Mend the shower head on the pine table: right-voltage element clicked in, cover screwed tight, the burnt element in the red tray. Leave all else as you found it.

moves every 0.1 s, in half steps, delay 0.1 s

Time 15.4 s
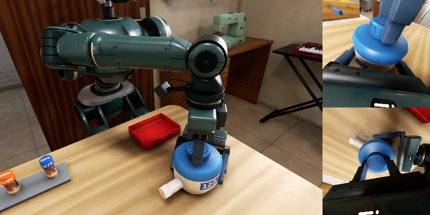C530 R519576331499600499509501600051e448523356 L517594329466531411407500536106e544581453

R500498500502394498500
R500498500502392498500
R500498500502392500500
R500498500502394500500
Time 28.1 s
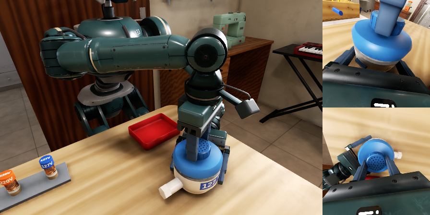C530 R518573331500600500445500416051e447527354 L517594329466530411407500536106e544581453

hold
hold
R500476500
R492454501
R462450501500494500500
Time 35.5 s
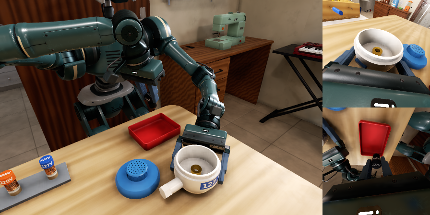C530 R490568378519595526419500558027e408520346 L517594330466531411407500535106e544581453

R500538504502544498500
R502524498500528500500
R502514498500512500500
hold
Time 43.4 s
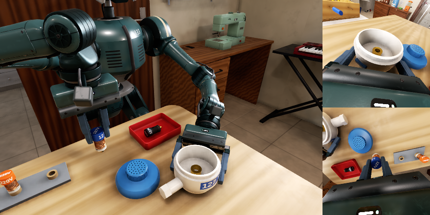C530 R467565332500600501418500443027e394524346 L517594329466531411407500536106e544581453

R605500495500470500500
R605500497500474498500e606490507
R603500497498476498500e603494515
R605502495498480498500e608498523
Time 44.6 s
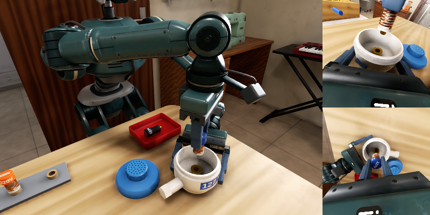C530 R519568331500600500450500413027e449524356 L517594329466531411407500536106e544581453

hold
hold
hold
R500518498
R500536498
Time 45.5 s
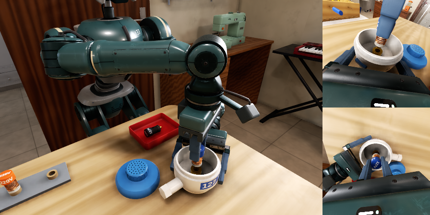C530 R519577331500600500450500413027e447527354 L517594330466531411407500536106e544581453

R500520500
R500518500
R500512500
R500508498
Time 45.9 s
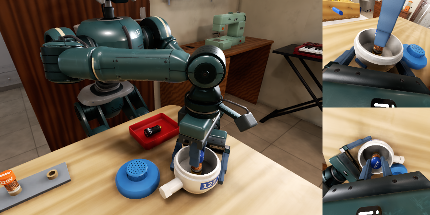C530 R519581331500600500450500413027e447530354 L517594329466531411407500536106e544581453

R500506498
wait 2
R500512498
R500520498
R500526498
R500530498
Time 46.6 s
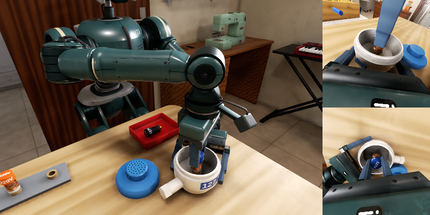C530 R519581331500600500450500413027e447530354 L517594329466531411406500535106e544581453

hold
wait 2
R499522496
R499516496
R500508498
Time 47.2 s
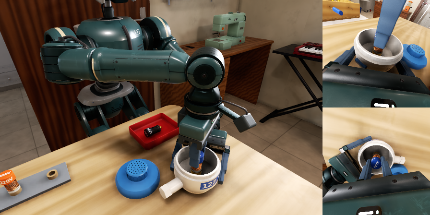C530 R519581331500600499450500413027e447530353 L517594330466531411406500535106e544581453

R500502498
R500500498
R498498498
R498496498
hold
R500496498
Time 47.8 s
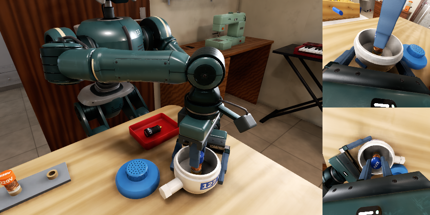C530 R519581331500600500450500413027e447530353 L517594329466531411407500535106e544581453

R500496498500500500500
R500498498500500500520
hold
R500498500
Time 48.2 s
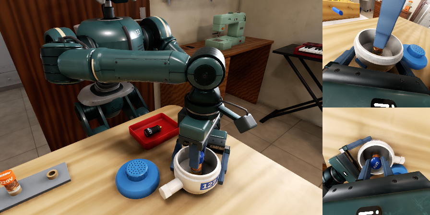C530 R519581330500600500450500413035e447530353 L517594329466531411406500535106e544581453

hold
R500496502
R500478500
R496456500500502500524
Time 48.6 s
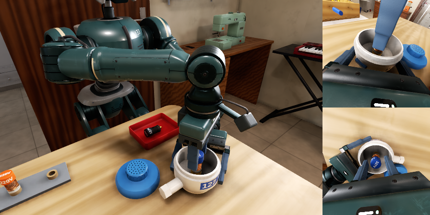C530 R519579331500600500450500413047e447529354 L517594329466531411407500536106e544581453

R474444501500498500500
R447448502500490500500
R423468503500484500500
R409488505500482500500e397486467
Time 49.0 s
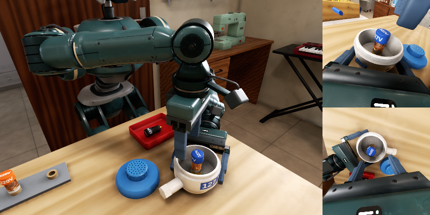C530 R511569331500600499454499411071e441524352 L517594329466531411407500536106e544581453

R401500504502484500500e391492472
R403504504502488500500
R419516504502492500500
R437528504500494502500
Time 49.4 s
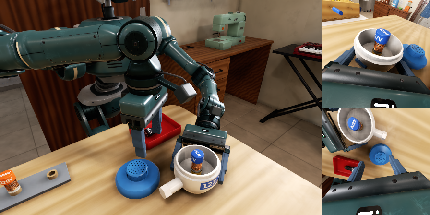C530 R490569332501600500463500407071e418523346 L517594330466531411407500536106e544581453

R464536502500494502500
R488534501
R498522500
R500512500
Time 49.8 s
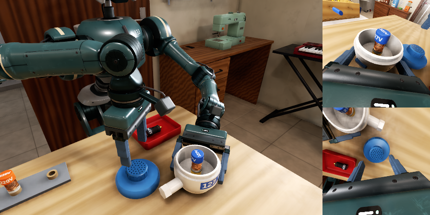C530 R483576332500600500467500406071e409526344 L517594330466531411407500536106e544581453

hold
R500502500
hold
hold
R500518498500500500496
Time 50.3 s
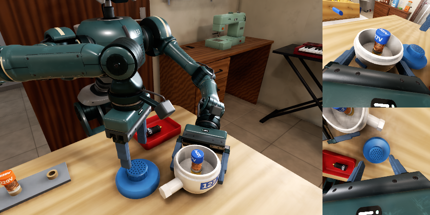C530 R483577332500600500467500406071e409527344 L517594330466531411407500536106e544581453

R500534498
R498540500
R498538500
R500536500
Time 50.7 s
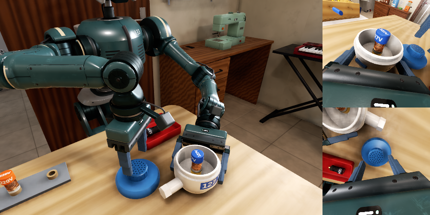C530 R483584332500600500467500406067e408530343 L517594330466531411407500536106e544581453

R500534500
R500530498
R500524500
R500516500
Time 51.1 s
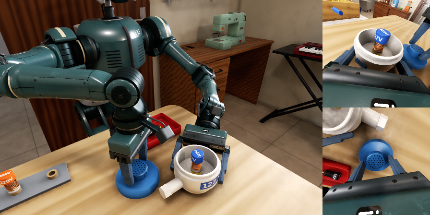C530 R483591332500600500467500406067e408532343 L517594330466531411407500536106e544581453

hold
hold
R500498500500500500460
R500498500500500500460
R500500500500500500460
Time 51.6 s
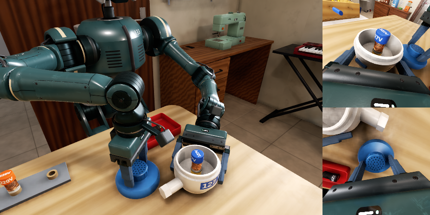C530 R483592332500600500467500406065e408533343 L517594330466531411407500536106e544581453

R500500500500500500460
R500500500500500500490
R500500500500500500490
R500500500500500500490
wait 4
R500476500
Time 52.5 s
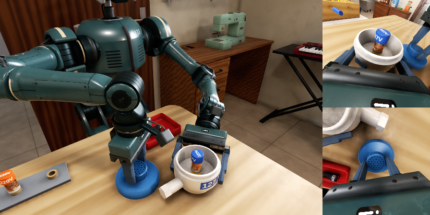C530 R483592332500600500467500406051e408533343 L517594330466531411407500536106e544581453

R500450500
R502424500500502500500e501464506
R504408500e507458509
R516402500500504500500e521458511
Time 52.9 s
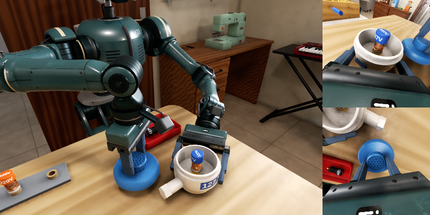C530 R483582332500600500466500406051e408529343 L517594329466531411407500536106e544581453

R532414498500506500500e541462511
R563444498500506500500
R587472497500508500500
R599492496500510500500
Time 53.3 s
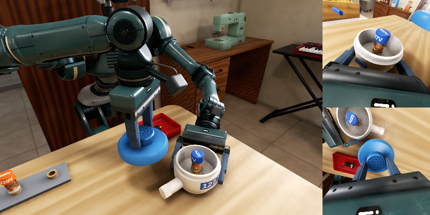C530 R491564331500600500463500407051e417521346 L517594329466531411406500535106e544581453

R599500496500512500500
R593510497500516500500
R583518498498518500500
R551526498
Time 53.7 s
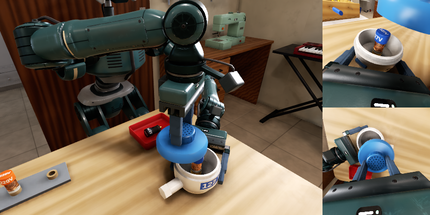C530 R512563331499600501454500411051e441521353 L517594329466531411407500535106e544581453

R520530498
R502524496500498498500
R500514498
hold
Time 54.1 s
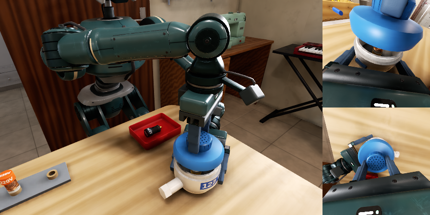C530 R519568331500600500450500413051e448524356 L517594329466531411407500536106e544581453

hold
R500510500
R498520500
R498522500
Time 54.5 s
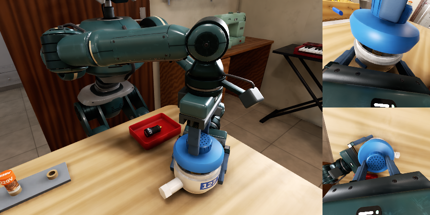C530 R519570331500600500451500413051e448525355 L517594330466531411407500536106e544581453

R500518500
R500516500
R500514500500504500500
R500508500500528500500
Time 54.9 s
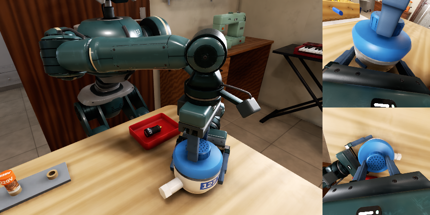C530 R519574331500600500451500413051e447527354 L517594329466531411407500536106e544581453

R500506500500556500500
R500506500500580500500
R500506500502598500500
R500506500502608500500e500490502
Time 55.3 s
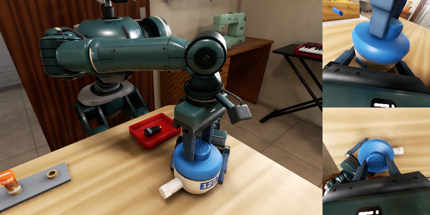C530 R519574331500600500422500437051e447527354 L517594330466530411407500535106e544581453

R500506500502610502500
R500506500502608502500
R498506500502610502500
R498506500500610502500
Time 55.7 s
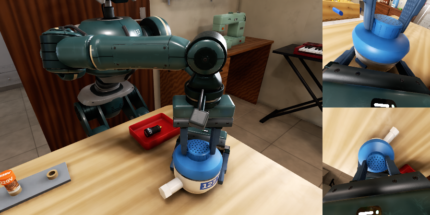C530 R519575331500600500403500523051e447525355 L517594330466530411406500535106e544581453

R498506500502608502500
R498506500502608502500
R498506500502608502500
R498506500502610502500
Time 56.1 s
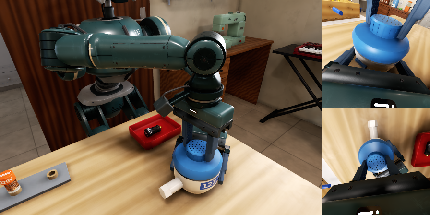C530 R519575331501600500442501581051e447524355 L517594330466530411406500535106e544581453

R498506500502610502500
R498506500502608502500
R498506500504610502500e503492504
R498506500504608502500
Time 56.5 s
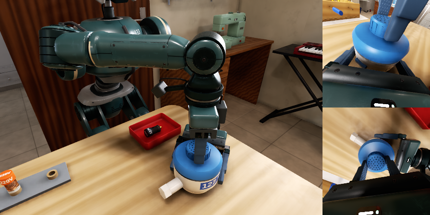C530 R519575331501600499520501598051e447523355 L517594330466530411406500535106e544581453

R498506502504610502500
R498506502502610502500
R500506502502610500500
R500506502504608500500
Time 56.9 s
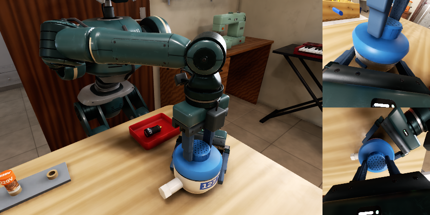C530 R519575331500600499585500552051e447521356 L517594330466530411407500535106e544581453

R500508500504608500500
R500508500502608500500
R500508502502610502500e503488508
R500508500502610502500
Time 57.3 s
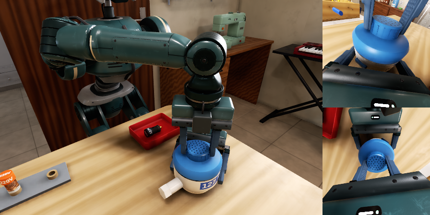C530 R519575331500600500593500464051e448519357 L517594330466530411407500535106e544581453

R500506500502608502500
R498506500500610502500
R498508500502606502500
R498506500502592502500
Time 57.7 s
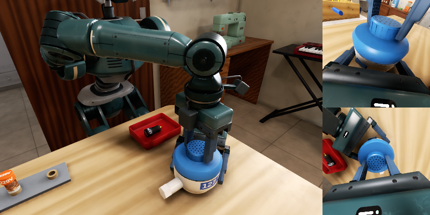C530 R519575331500600500547499412051e448517358 L517594330466530411407500535106e544581453

R498508500502568502515
R500508502502540502500
hold
R500498500
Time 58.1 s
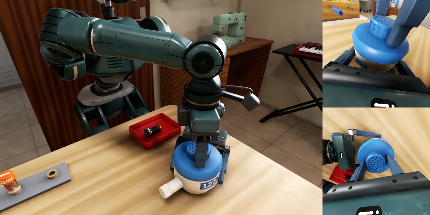C530 R519576331500600500497500400065e449516359 L517594330466530411407500536106e544581453

R500498500500500500500
R500500500
hold
hold
R500500500500474500500
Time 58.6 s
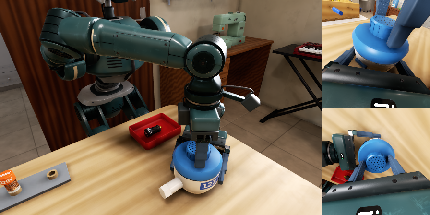C530 R519576331500600500496500400066e449516359 L517594330466530411407500536106e544581453

R500500500500444500500
R500500500500420498500
R500500500500402498500
R500500500500396500500
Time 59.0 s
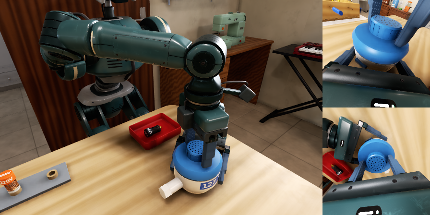C530 R519576331500600500551500414066e448518358 L517594330466530411407500536106e544581453

R500500498498394500500
R500498498498394498500
R500498500500394498500
R500500500500394500500e502502500
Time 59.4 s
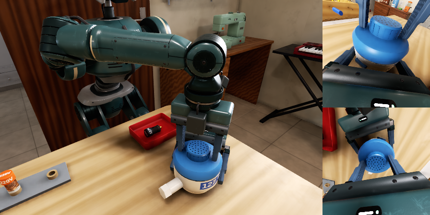C530 R519575331500600500595500468066e448519357 L517594330466530411407500536106e544581453

R500500500500394500500
R500498502500394498500
R500500500500396498500
R500500498500394498500
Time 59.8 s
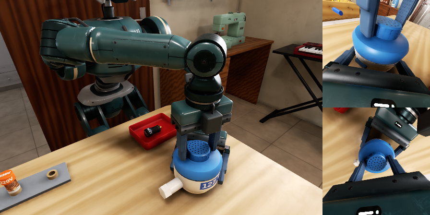C530 R518575331500600500589500546066e448521356 L517594330466530411407500536106e544581453

R500500500500392498500
R500500500500392498500
R500500500498392500500
R500500498498394500500
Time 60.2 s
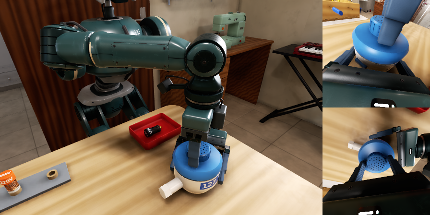C530 R519575331500600500528500596066e447523355 L517594330466530411407500536106e544581453

R500500500500398498494
R500500500500412498500
R500500500500432500500
R500500500500462500500
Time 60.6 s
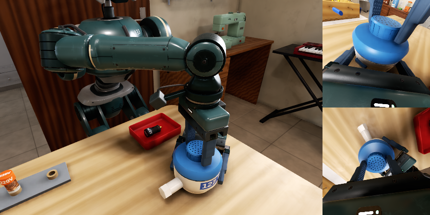C530 R519575331500600500459500591060e447524355 L517594330466530411407500536106e544581453

R500498500500486500500
hold
R502500500500500500460
R502500500500500500460
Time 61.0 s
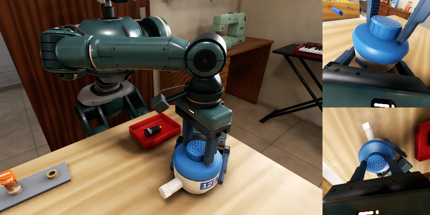C530 R519575331500600500449500586060e447525355 L517594330466530411407500536106e544581453

R500500500500500500460
R500500500500502500490
R500500500500506500490
R500500500500526500490e500492502
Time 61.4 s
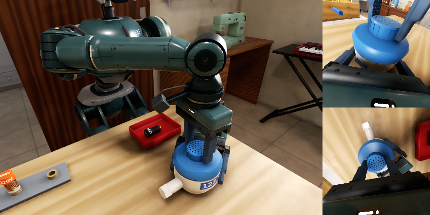C530 R519575331500600500449500586051e447525355 L517594330466530411407500536106e544581453

R500500500500554500500
R500500500500580502500
R500500500500598502500
R500500500500606502500
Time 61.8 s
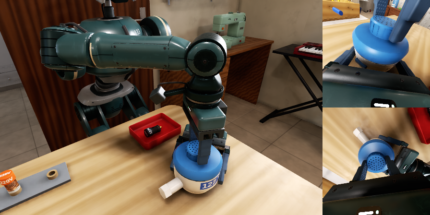C530 R519575331500600500504500600051e447523355 L517594330466530411407500536106e544581453

R500500500500606502500
R500500500500606502500
R500500498500608500500
R500502498500606502500e501488508
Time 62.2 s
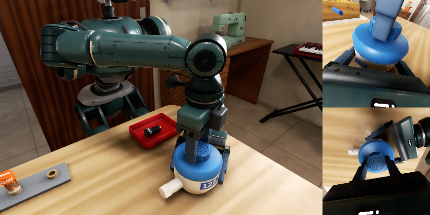C530 R519575331500600500568500574051e447522356 L517594330466530411407500535106e544581453

R500502498500606502500
R498502500500606502500
R498502500500606502500
R498502500502606502500
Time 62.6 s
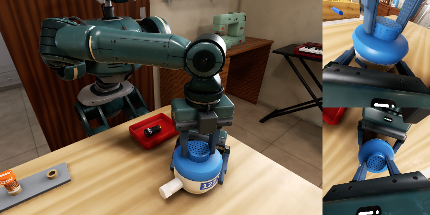C530 R519575331501600500600499502051e447520357 L517594329466530411407500535106e544581453

R500502500502606502500
R498502500502606502500
R498502500502608502500
R498502500502608502500
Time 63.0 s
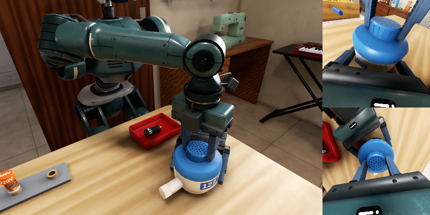C530 R519575331501600499571499429051e447518357 L517594329466531411406500535106e544581453

R498502500503602504500
R498502500504588502500e509492509
R498502502502568502515
R498502502502538502500
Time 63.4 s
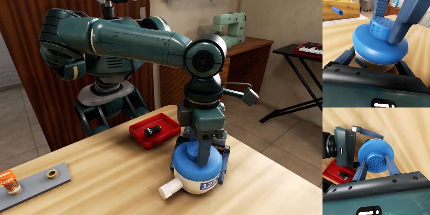C530 R519575331501600499508499400051e448516359 L517594329466531411407500536106e544581453

hold
R502500500502502500500
hold
hold
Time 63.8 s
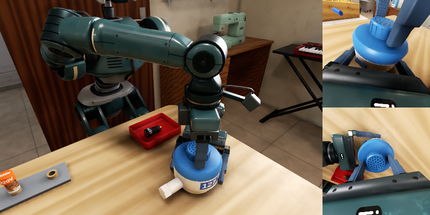C530 R519576331500600500496500400066e449516359 L517594329466530411407500536106e544581453

hold
R500500500500474500500
R500500500500448498500
R498500500500426498500
R500500500500410500500
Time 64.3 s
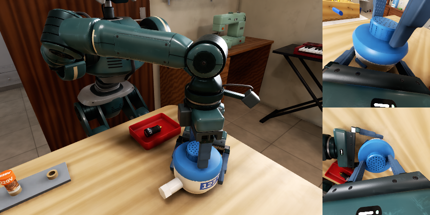C530 R519576331500600500515500401066e449517359 L517594329466530411407500536106e544581453

R500500500500404500500
R502500500498404498500
R500500500498402498500
R500500500500402500500
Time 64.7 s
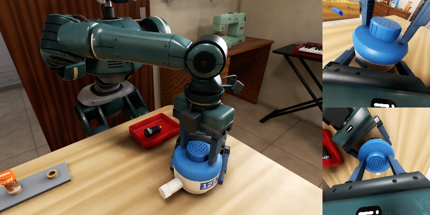C530 R519576331500600500576500435066e448519358 L517594329466530411407500536106e544581453

R500500500500404500500
R500500500500402498500
R500500500500402498500
R500500500500402500500e500502500
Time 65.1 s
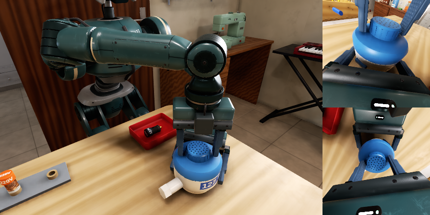C530 R519576331500600500600500503066e448521356 L517594329466530411407500536106e544581453

R500500500500402500500
R500498500500404498500
R500500498500404498500
R500500500500402498500
